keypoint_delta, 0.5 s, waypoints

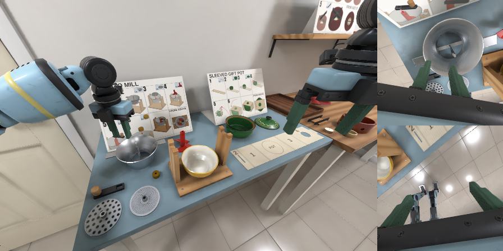R 286 165 233, 0 100 0, 100 0 0, 110. L -235 279 357, 1 100 0, 99 -1 -12, 36. Head 0 34. Camera 428, 0 56 83, 100 0 0

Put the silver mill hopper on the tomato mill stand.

R500500500 L532550513500501500500501500 E500500
